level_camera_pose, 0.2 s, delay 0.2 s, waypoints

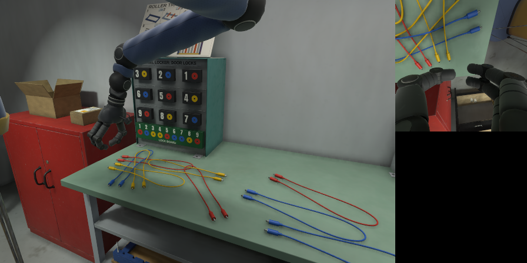R -358 339 845, -30 95 1, -47 -14 -87, 21, tips 0 -22 158, 15 21 160, -15 21 160. Base. Camera 464, 0 31 95, 100 -1 0
R411585461470595501453486413021t500500500i500500500m500500500 B500500500

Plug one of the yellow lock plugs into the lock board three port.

R414586463479598502458493410021 B500501500
